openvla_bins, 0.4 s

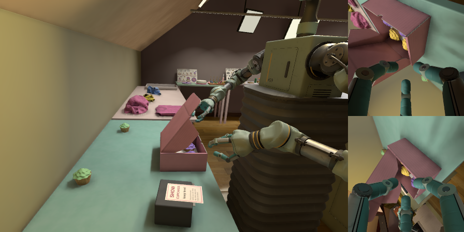R 134 7 1075, -62 63 -46, 76 63 -17, 31, tips 0 -24 147, 20 12 147, -21 12 146. L 160 122 714, -69 26 67, 26 96 -10, 31, tips 0 23 146, 21 -12 146, -20 -12 146. Base. Camera 480, 4 -95 -30

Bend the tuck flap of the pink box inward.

116 116 134 122 135 116 56 128 128 128 128 128 128 128 128 128 128 128 128 128 128 128 57 128 128 128 128 128 128 128 128 128 128 128 128
